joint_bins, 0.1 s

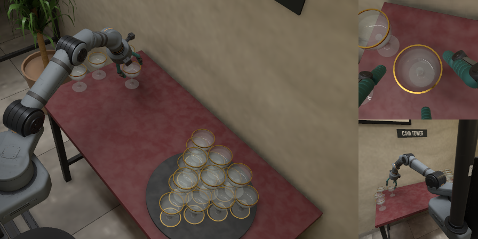R joints -42 23 60 60 -3 36 129, 767 332 147, 45 22 -87, 77 -58 26, 100. Torso joints 713. Base. Camera -74 -862 1416, 48 46 -75, 76 -65 8

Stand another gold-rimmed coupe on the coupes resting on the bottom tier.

130 125 135 120 127 129 130 203 128 128 128 128
